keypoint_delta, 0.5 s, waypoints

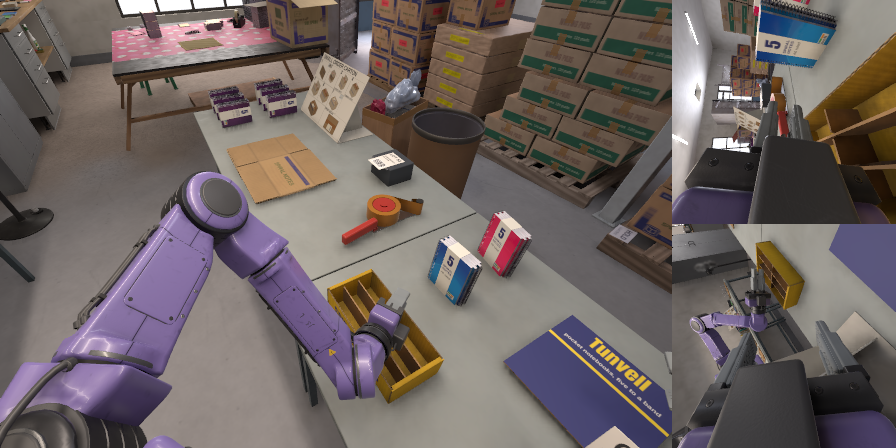R 464 448 168, -78 50 38, 45 87 -22, 78. L 136 571 385, 51 26 82, -14 97 -22, 18. Base. Head 26 43. Camera 699, 0 68 74, 100 0 0

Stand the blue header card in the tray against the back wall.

R500500499 L500500500501501499501501499 B500500447
